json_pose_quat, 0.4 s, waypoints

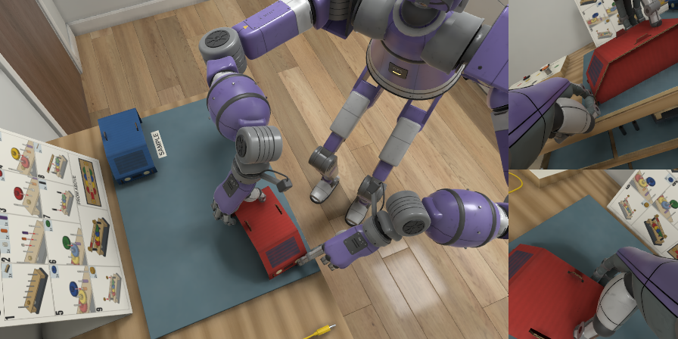R 583 -97 880, -26 12 -96, 88 -38 -28, 69, tips 15 4 124, 21 88 126, 4 88 126, -13 88 122. L 544 105 814, 11 -18 -98, -91 38 -18, 0, tips 33 -78 95, 28 -110 121, 5 -40 64, -10 -37 59. Base. Camera 825 125 1671, -37 -30 -88, -60 80 -2
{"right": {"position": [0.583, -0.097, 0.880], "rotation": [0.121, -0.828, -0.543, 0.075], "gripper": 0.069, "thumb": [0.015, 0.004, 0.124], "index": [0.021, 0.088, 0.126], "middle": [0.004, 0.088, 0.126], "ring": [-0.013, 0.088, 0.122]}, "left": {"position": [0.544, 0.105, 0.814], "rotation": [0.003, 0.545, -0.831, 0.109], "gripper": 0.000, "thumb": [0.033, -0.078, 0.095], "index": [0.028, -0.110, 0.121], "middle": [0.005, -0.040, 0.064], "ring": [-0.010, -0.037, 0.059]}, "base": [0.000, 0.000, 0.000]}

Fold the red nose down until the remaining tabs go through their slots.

{"right": {"position": [0.583, -0.098, 0.870], "rotation": [0.110, -0.831, -0.541, 0.071], "gripper": 0.054, "thumb": [0.020, 0.022, 0.124]}, "left": {"position": [0.541, 0.095, 0.810], "rotation": [0.004, 0.545, -0.832, 0.107], "thumb": [0.032, -0.078, 0.095], "index": [0.029, -0.108, 0.121], "middle": [0.005, -0.039, 0.065]}}
